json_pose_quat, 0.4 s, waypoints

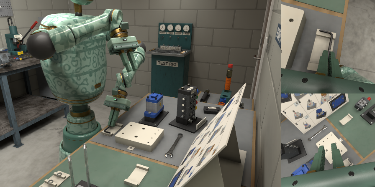R 516 -267 294, 51 -27 -82, -46 -89 0, 17. L 401 -251 22, 0 -58 -82, -100 0 1, 5. Base. Camera 908 -1000 506, -41 84 -35, 90 43 0
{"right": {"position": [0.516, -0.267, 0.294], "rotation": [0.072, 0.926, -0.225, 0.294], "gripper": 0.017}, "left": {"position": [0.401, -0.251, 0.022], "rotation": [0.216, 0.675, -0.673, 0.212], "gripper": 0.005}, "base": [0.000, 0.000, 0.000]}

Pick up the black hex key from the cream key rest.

{"right": {"position": [0.509, -0.260, 0.283], "rotation": [0.027, 0.938, -0.212, 0.274], "gripper": 0.036}, "left": {"position": [0.400, -0.250, 0.031], "gripper": 0.000}, "base": [0.000, 0.000, 0.001]}
